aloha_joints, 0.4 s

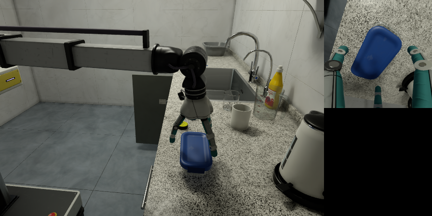R joints 8 222 222 4 -83 -9, 955 -114 937, 13 6 -99, 99 0 13, 142, tips 0 -82 147, 71 41 147, -71 41 147. Torso joints 701. Camera 900 -681 1305, -10 90 -43, 99 11 0
[0.146, 0.222, 0.222, 0.074, -1.454, -0.154, 1.00, 0.000, -0.082, 0.147, 0.071, 0.041, 0.147, -0.071, 0.041, 0.147, 0.701]

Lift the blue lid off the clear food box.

[0.149, 0.242, 0.242, 0.081, -1.583, -0.155, 1.00, 0.000, -0.082, 0.147, 0.071, 0.041, 0.147, -0.071, 0.041, 0.147, 0.701]
